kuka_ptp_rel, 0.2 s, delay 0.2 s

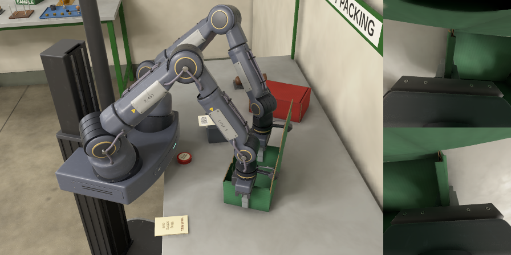R joints -37 64 -33 96 20 33 1, 477 -75 22, 0 1 -100, 1 -100 -1, 9. L joints -8 51 -2 98 -32 37 33, 481 145 42, 0 1 -100, 0 -100 -1, 9. Torso joints 552. Base. Camera 686 -1029 986, -31 77 -56, 94 33 -6

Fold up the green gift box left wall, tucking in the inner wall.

R: PTP_REL {A1 0.07, A2 0.08, A3 0.00, A4 -0.21, A5 -0.02, A6 0.17, A7 0.01}
R: GRIP(6.4)
L: PTP_REL {A1 0.19, A2 1.33, A3 -0.33, A4 -0.49, A5 -0.23, A6 -0.91, A7 0.12}
L: GRIP(4.1)
